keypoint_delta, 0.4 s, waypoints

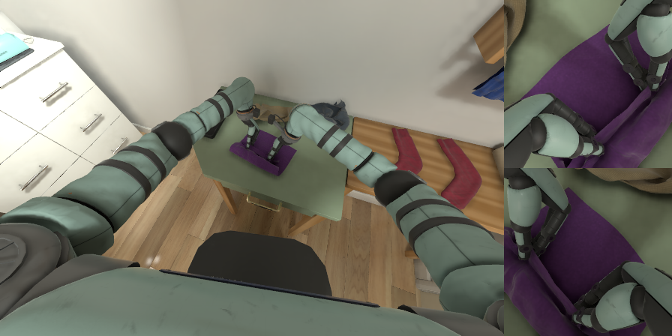R 58 548 338, -54 68 -50, 24 69 68, 0, tips 13 35 105, 18 41 105, 4 39 106. L -22 550 391, -26 67 -69, -55 -69 -47, 0, tips 12 -36 106, 17 -45 106, 3 -43 106. Base. Camera 1332, -2 88 47, 100 2 0

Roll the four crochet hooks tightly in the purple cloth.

R502496501490471469517541544t500471500i500532500m499530500 L500501501t502484494i500513495m501507496
